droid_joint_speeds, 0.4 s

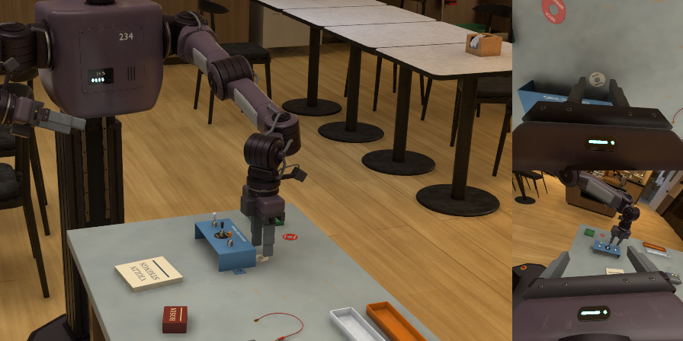R joints 79 81 -71 105 -43 54 -140, 489 -209 1097, 13 93 -34, 94 0 34, 110. L joints 77 -3 -12 6 -55 -77 -32, 688 128 850, 0 1 -100, 100 -4 0, 44. Torso joints 679. Camera 2121 -649 1606, -83 44 -34, 46 89 2

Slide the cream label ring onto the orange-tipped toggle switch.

[0.00, 0.00, 0.00, 0.00, 0.00, 0.00, 0.00, 0.00, -0.04, 0.01, 0.02, 0.05, 0.00, -0.03, -0.01, 0.60, -0.001]
